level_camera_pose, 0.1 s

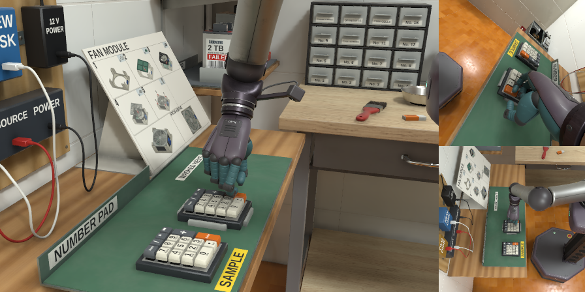R 36 361 794, 4 99 12, -34 12 -93, 11, tips 17 28 106, 18 65 107, 7 43 73, -10 41 64, -22 39 58. Base. Camera 398, 0 33 95, 100 -1 0
R509590449504599512466512407011t500500500i500500500m500500500r500500500l500500500 B500500500

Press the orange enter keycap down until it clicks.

R510594450504599513466514407011t500499501i500500501m500500501r500500501l500500501
